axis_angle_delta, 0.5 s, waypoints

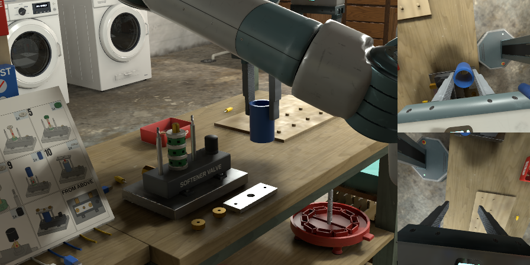R 505 -286 239, 0 0 -100, 100 -1 0, 90. L 473 -12 173, 0 -1 -100, -100 1 0, 55. Base. Camera -237 949 538, 65 -69 -32, -74 -68 -4

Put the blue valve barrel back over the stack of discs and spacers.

right position: 0.0 0.0 0.0; rotation: -0.39 0.44 -0.81 0.1
left position: 5.7 8.8 9.2; rotation: 1.00 -0.05 0.00 0.2; gripper: 4.5
base: 0.0 0.0 0.0
